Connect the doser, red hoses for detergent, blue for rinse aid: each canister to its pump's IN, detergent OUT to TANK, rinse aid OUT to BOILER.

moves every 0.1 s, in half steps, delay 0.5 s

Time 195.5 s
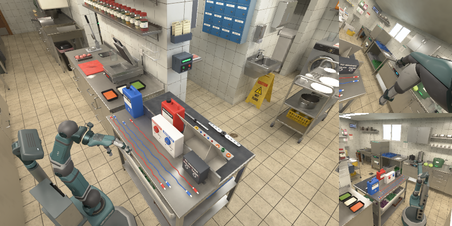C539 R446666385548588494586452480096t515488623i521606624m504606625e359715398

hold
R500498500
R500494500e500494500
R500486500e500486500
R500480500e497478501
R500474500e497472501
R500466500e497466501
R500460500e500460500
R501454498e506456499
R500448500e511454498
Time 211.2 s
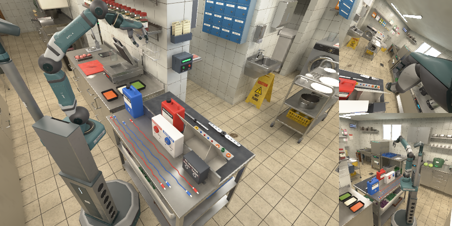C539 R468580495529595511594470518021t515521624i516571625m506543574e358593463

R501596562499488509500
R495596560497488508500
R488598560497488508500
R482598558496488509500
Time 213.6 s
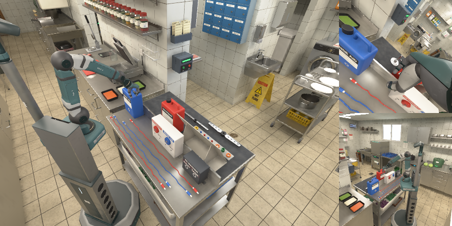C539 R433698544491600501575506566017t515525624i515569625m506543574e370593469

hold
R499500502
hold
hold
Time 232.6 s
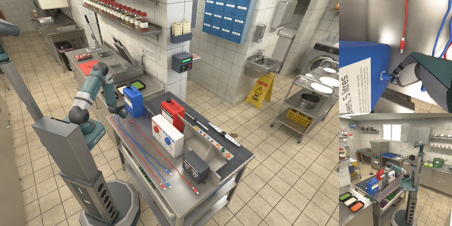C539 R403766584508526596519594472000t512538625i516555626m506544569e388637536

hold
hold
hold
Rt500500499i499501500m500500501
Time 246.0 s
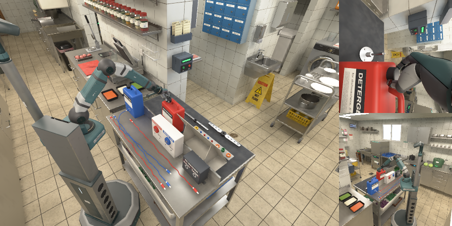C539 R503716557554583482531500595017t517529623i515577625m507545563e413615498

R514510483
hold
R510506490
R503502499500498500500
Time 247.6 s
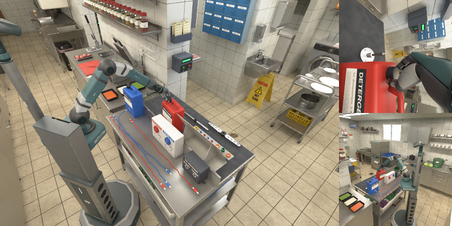C539 R503715558549585481534501594016t519530623i515578625m507545563e413615498

R503480499505508506500
R509480504506512512500
R519480508509516516500
R525480513510520517500
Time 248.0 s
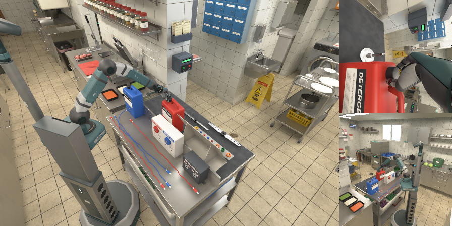C539 R503715558549585482533501594016t519531623i516579625m507545563e413615498

R529482515512522518500
R526484515511522515500
R526486515510520514500t498542479i507454477
R519488511508516510500
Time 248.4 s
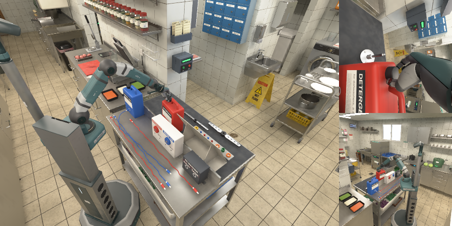C539 R504715559542589481538501592017t520530623i516577625m507545563e414616499

R514488505i507456478
hold
hold
hold
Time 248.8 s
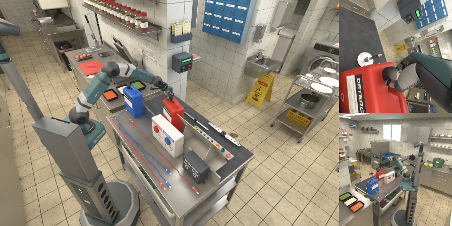C539 R508714562529594482551501586017t522525624i516570625m507545563e417620500

R499492497
R489496498t502546476i508459478
R470506501t506525486i507470481
R464508502499498502500i507468480
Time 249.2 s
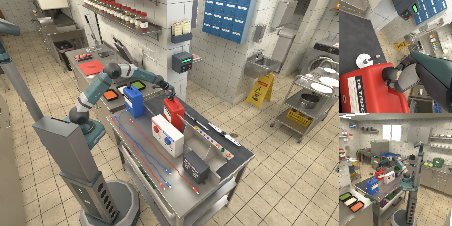C539 R509714563524595483555501583017t521525624i516569625m507545563e419622501

R472510502t503490507i499506504m500499511
R482510505t504491507i499506504
Rt504494506i499504503
Rt505498504i500497501
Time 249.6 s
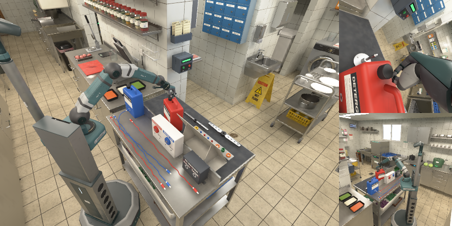C539 R511713562525595484556499583000t513546617i517553621m507545563e419622501

R489512498499500502500t508500503i500499500
R496510499t510506499i503487495
R503508502t511520491i505472486m500500497
R507506505t513528484i508462479
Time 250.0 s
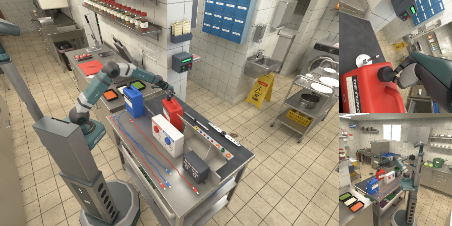C539 R508713562525595484555499583000t509543621i516557626m507543572e417620500

R508504506499502502500t511523487i506468482m500500497
R511500502t509517490i505473485m500500497
R512496501t509515492i504476487m500500497
R512490501t509514493i504477488m500500497
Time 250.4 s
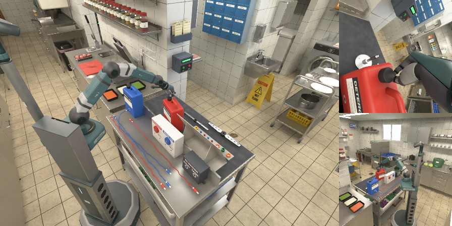C539 R509713563525595484556499583000t507545622i516558626m507544574e417620500

R504490501t509514494i504478489m500500497
R500494500t509513494m500500497
Ri502489493m500500497
Rm500500497
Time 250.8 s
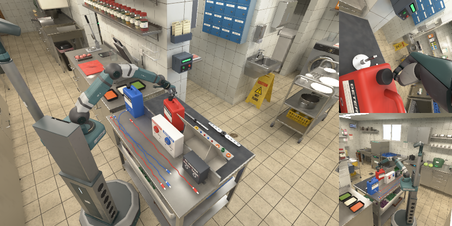C539 R512713564525595484556499583000t508552619i517551624m507544570e420623502

Rt508508497i501493496m500500497
R498498499t506502499i501499500m500500498
R493484507498496499500t506499501i501502502m500500499
R483464515497492498500t504490503i500509504m500500502
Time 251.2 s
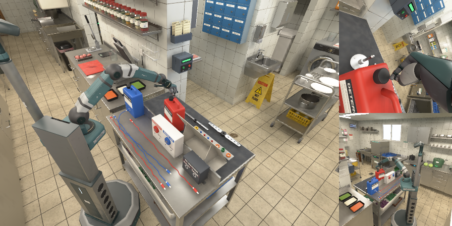C539 R514711564525595483556500583000t509553619i519542620m507545567e421624502

R467464523492484497500t504482504i499515504m500499505
R455482527489476495500t503481504i499517505m500498509
R450504531486470493500i499516504
R450514531484468491500
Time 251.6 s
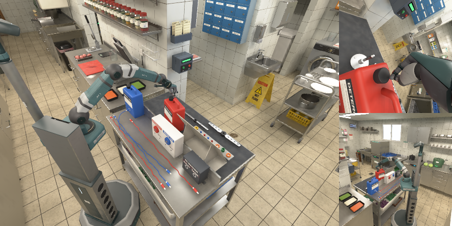C539 R514711564525595483556500583000t509552619i520543621m506545565e421624502

R449518528483468493500t501497501i499502500
R451518525484470491500
R454522522486470493500t501500500i498500499
R457526517484470491500t501500500
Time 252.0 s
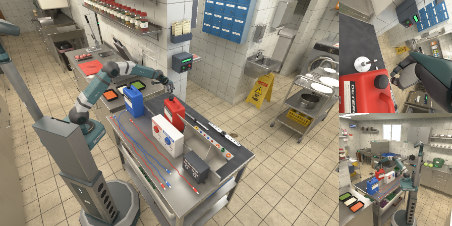C539 R507706569530593481545504589000t512537623i519558626m507544571e417621502

R460528512484470491500
R464532507484470491500i499500500
R468536505484470491500t502500501i499500500
R472540498482470490500t501500501i499500500
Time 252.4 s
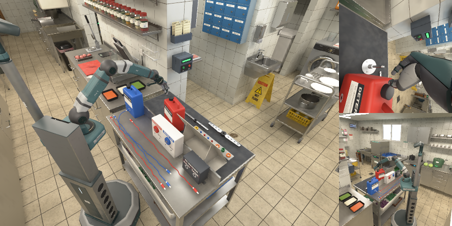C539 R497709575541589479524512596006t513532624i518562627m506543574e413619505

R475544495482470490500
R475544490482470490500
R475546490482470490500
R476546489484470491500
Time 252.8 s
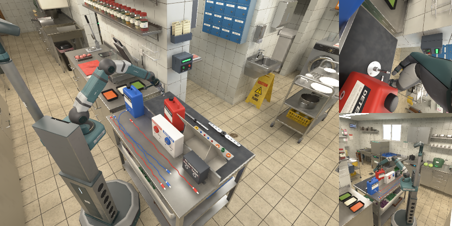C539 R490715577551583478504523597006t514532624i516562626m506543574e410619507

R478546490485470490500
R479546488485470490500
R485552480484470489500
R493562471485472487500
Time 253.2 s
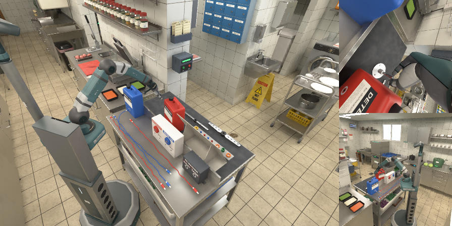C539 R485724575561577481485535592006t515532625i516561626m507543574e410620509

R508570460489478488500
R523570453492486487500
R530560453496492488500
R527550458498496489500
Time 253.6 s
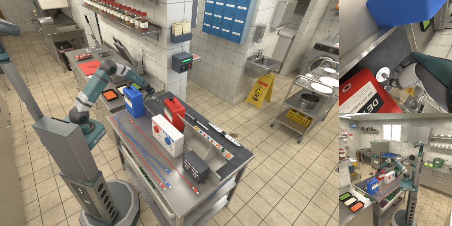C539 R481733573570570487469547582006t515532625i516561626m507543574e410622511

R524540465498498492500
R521532473499498494500
R515520481501500496500
hold
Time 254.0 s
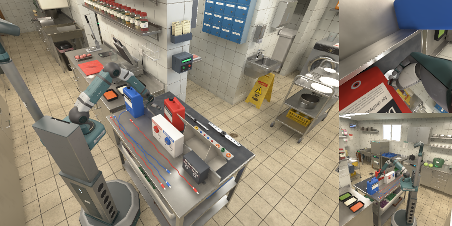C539 R484747565578562492462557573006t515532625i516561626m507543574e415627512

R499502497500500500500
R498500499
hold
hold
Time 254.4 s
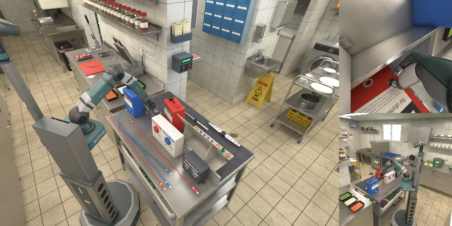C539 R489755558582557493464559572006t515532625i516561626m507543574e420632512

hold
R508502503t500503500i500497500
R515506506t500506500i500495500
R517506507i500494500
R518504510500502500500t500506500i501494500
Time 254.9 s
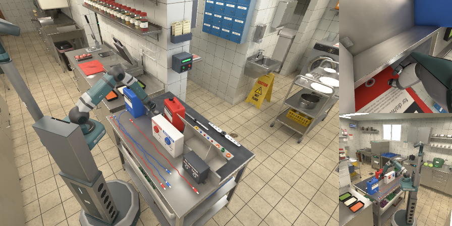C539 R489756558582557493465559572006t515532625i516561626m507543574e421633512

R516504511t500506500i501494500
R521502515t498505500i501495500
R529504518t498506498i501494498
R534504521t498514495i502487495m500500498
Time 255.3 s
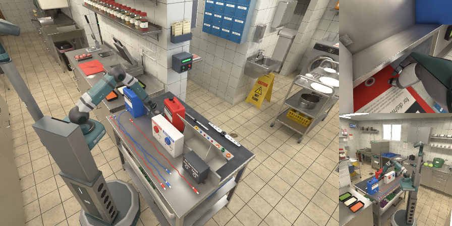C539 R491756558582557493465560572001t515535625i516558626m507543574e422634512

R537506523t498520492i503481492m500500497
R539506524t498521491i503480491m500500497
R539506522m500500497
R537506520m500500497
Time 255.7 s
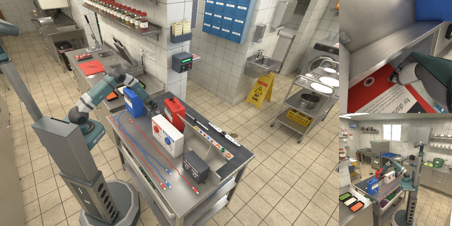C539 R492757560581558492465560572000t519540625i517552626m507543574e423636512

R529506515m500500497
Rm500500497
Rm500500497
Rm500500497
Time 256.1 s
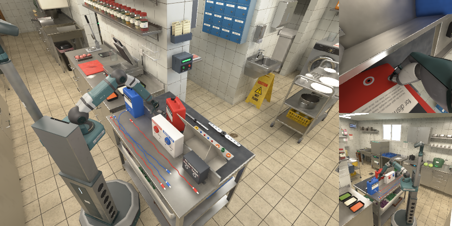C539 R496758563581558492465560572000t520542625i517550625m507543571e424639513

R515504506m500500497
R519504508
R523506513m500501498
R528506516
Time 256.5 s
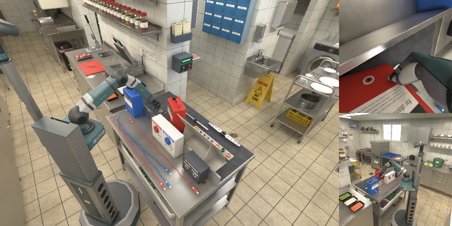C539 R498758564581557492465560572000t521542624i517550625m507544567e425641514

R531508521
R535508524m500501499
R536510525
R536508522
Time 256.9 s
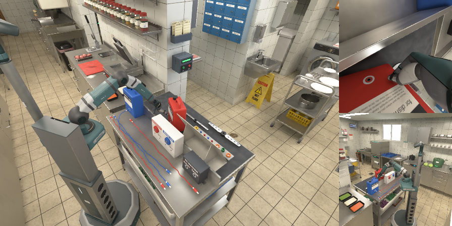C539 R499758565581557492465560572000t521542624i517550625m507544564e425642514

R532506520
hold
hold
R505498503
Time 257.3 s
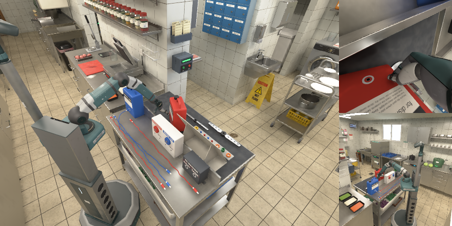C539 R502759567581558492465560572000t522543624i517550625m507545563e426645515

R492494497
R480492494
R472490491500498500500
R479492495
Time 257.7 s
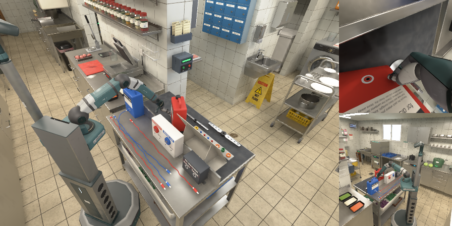C539 R505760570581558492465560572000t523543624i517550625m507545563e427648516

hold
hold
hold
Rt496515494i503484493m500500499
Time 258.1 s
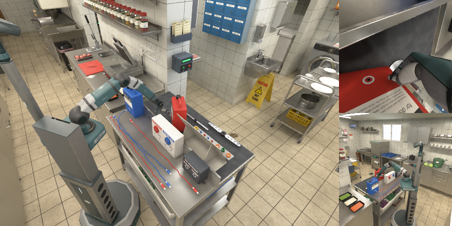C539 R503759569582557492465559573000t521543624i517551625m507545563e426646515

R501500498t495506497i501493497m500501497
Rt494501499i500498499m500500499
Rt495501498m500499502
Ri500498499m500498505
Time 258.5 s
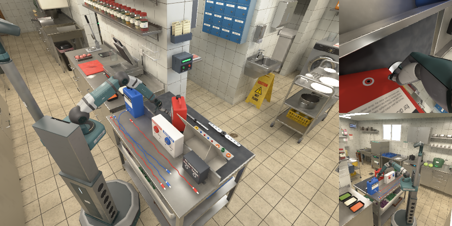C539 R501758568582557493465559572000t521543624i517551625m507545563e425643515

R501500498m500499505
Rt497502499m500499504
Rt498502499
Rm500500502
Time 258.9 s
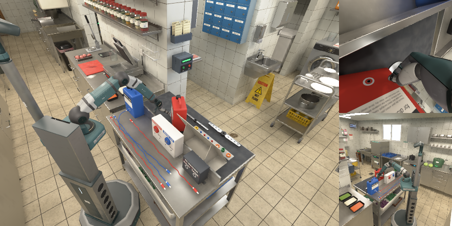C539 R501758568582557493465559572000t519541624i517552626m507546561e425643515

hold
R508502503
R520508506
R528512509500502500500
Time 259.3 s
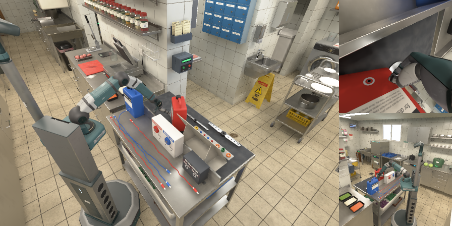C539 R502758568582557493465560572000t518541623i516553625m507544567e425643515

R526510511
R521506512
R523504516t497507498i502490497
R526504518t497514495i503483493m500500499
R530504520t497516494i504481492m500500497
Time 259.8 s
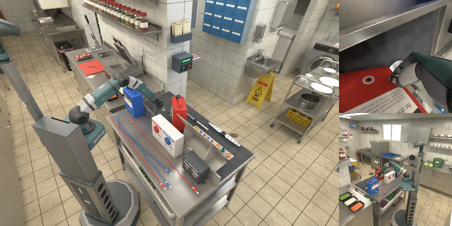C539 R504759569582557492465560572000t518541623i516552625m507544568e426645515

R528504516i503481492
Rt496516494m500500497
Rm500501498
R514500505i503481491m500501498
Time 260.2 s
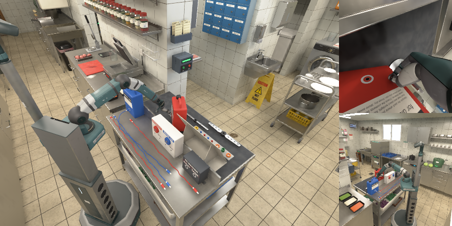C539 R506760571581558492465560572000t521543622i517552625m507544568e427649516

Ri503480491
Rt495516494i503479491
hold
R502496501t495514494i503480491
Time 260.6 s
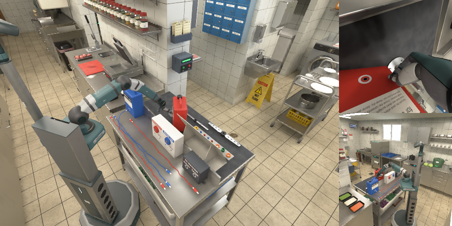C539 R509761573581558492465560572000t522545622i517551626m507544565e428652517

R480484498501498498500t494499500i501495498m500499503
R452468492501496498500t492473503i498522502m500498507
R428452475t493458501i498536500m500500508
R420444462503498499500t495461500i498538499m500500506
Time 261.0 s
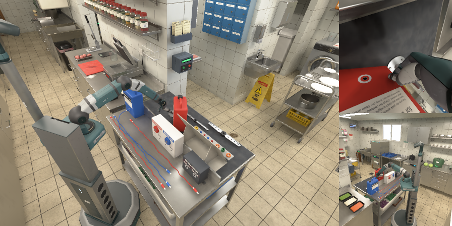C539 R510760573581557492466560573000t523546623i517552626m507545563e428652517

R420442450504502501500m500501504
R424444441504504501500t500490499m500499503
R427444433506508502500
R432444429508510503500
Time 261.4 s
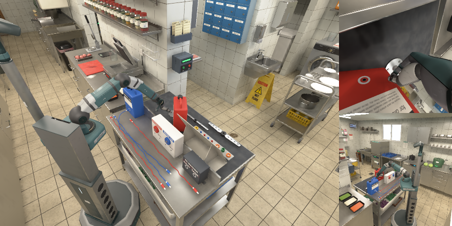C539 R504756572582557494465559572003t517534625i516560627m507543568e426646516

R440446425509514504500
R447448418510520507500
R457450410512526508500
R467454410513530509500
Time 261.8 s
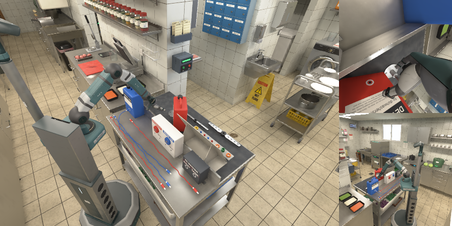C539 R487744561582557494466557575051t515502624i515592625m507544573e417628511

R480462413513534509500
R487468416513534509500
R495472419513534509500
R499474424513534509500
